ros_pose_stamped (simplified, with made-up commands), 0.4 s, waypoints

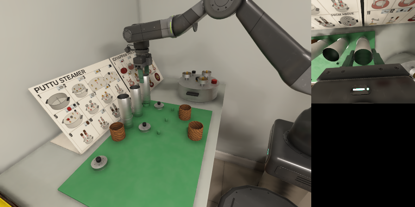R 767 30 175, 0 0 -100, 22 -97 0, 52. Base. Camera 254 604 468, 53 -68 -50, -80 -59 -4
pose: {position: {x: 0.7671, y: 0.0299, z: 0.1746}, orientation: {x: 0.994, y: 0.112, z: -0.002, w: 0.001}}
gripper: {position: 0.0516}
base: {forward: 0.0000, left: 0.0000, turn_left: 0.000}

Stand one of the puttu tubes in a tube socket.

pose: {position: {x: 0.7469, y: -0.0070, z: 0.2564}, orientation: {x: 0.994, y: 0.114, z: 0.000, w: 0.001}}
gripper: {position: 0.0416}
base: {forward: 0.0000, left: -0.0002, turn_left: 0.000}
